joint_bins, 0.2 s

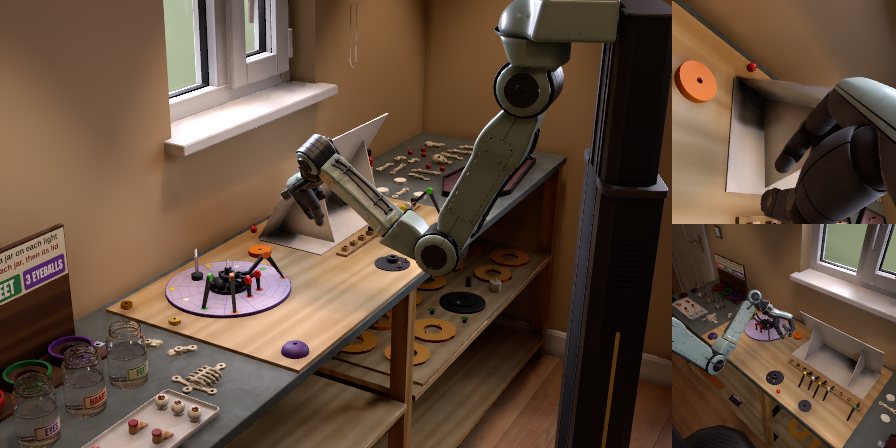R joints 18 18 109 -40 -98 13, 535 -299 128, -28 -29 -92, 58 -81 8, 9, tips 19 36 149, 21 76 150, 8 52 90, -13 48 80. Torso joints 584. Base. Camera 281 1857 979, 9 -92 -37, -100 -10 1

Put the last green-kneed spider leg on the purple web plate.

153 129 130 135 125 133 19 128 128 128 128 128 128 128 128 128 128 128 128 128 128 128 128
